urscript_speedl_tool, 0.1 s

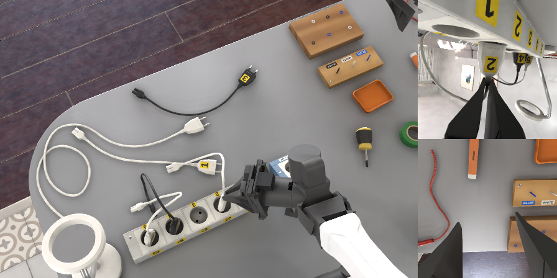R 516 961 754, -3 100 -1, -80 -3 -60, 75. L 69 986 318, -91 36 20, -24 -8 -97, 8. Camera 1082, 3 91 41, 100 -3 0

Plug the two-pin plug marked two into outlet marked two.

speedl(in_tool([0.000, 0.000, 0.000, 0.00, 0.00, 0.00]), a=5) # right
rq_move(0) # right
speedl(in_tool([0.004, -0.001, 0.001, 0.01, -0.02, -0.03]), a=5) # left
rq_move(255) # left
